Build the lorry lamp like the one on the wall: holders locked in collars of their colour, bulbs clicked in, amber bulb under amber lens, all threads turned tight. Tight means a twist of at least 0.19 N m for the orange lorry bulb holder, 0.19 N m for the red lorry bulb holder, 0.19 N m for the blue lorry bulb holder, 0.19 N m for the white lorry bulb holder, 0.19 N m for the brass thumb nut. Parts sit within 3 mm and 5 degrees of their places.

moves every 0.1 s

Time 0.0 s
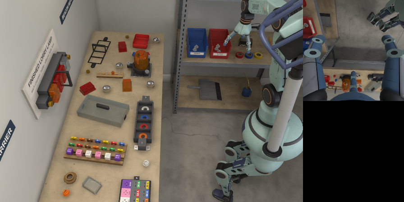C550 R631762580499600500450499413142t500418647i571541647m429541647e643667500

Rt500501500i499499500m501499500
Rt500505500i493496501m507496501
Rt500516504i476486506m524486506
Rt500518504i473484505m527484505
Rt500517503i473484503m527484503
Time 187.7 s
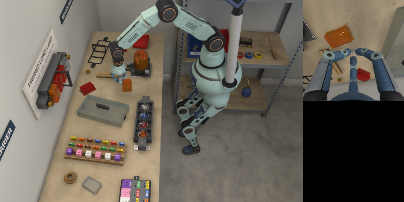C550 R455813550500600500423500436013t500486646i512507646m487507646e522697568

R533496468500519500500
R533496468500519500500
R532496468499519499500
R532497468499519499500
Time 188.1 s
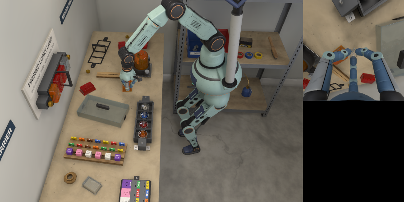C550 R469811536499600501408500460013t500486646i512507646m487507646e529691562

R533498467499519500500
R533499468500516500500
R533499467500513500500
R534502467499508499500
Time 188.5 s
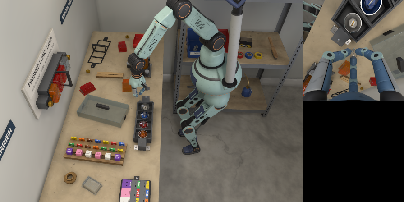C550 R483810522499600501401499483013t500486646i512507646m487507646e536687556

R533505468
R522509478
R511512489500500500500
R504509496
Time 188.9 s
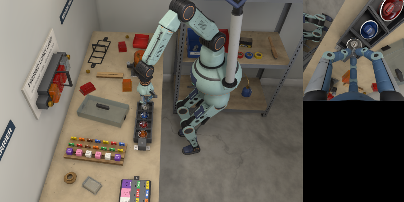C550 R493813513500600501401500486013t500486646i512507646m487507646e539687551

hold
R500500500
Ri486491492m515493492
hold
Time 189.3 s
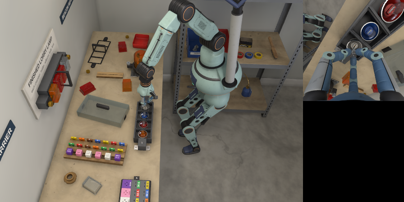C550 R494814512500600500401500486013t500486646i512507646m487507646e538688551

hold
hold
R500505498504499504500
R499510497508498508500
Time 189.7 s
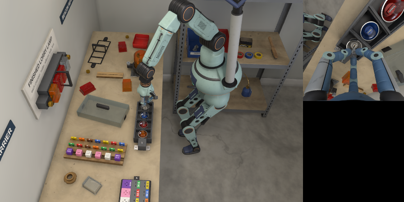C550 R494815512498600503401498485013t500486646i512507646m487508646e538688550

R500511496506498507500
R500508497503499504500
R500505500
R500503500
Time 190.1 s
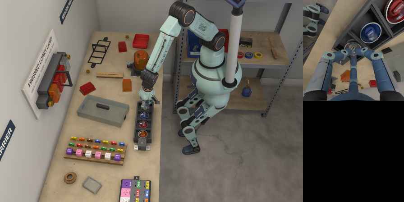C550 R493819511491599509402492483013t500486646i512507646m487508646e538690546

R501502500
R502501500
R503501501
hold
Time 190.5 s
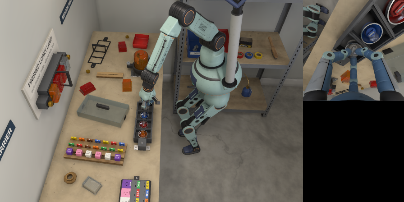C550 R494819511491599509402492483013t500486646i512507646m487508646e538690546

R500501499501500498500
R498501498501500494500i485492491m514492492
R497502500497500493500
R496502502492500494500
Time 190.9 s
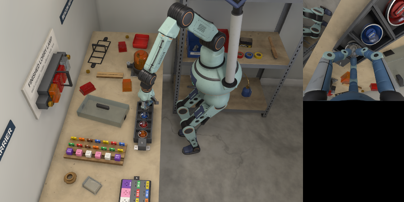C550 R494820511497600508401498483013t500486646i512507646m487508646e537692546

R497501503492500496500
R498501502495500498500
R499502501497500499500
R500502501
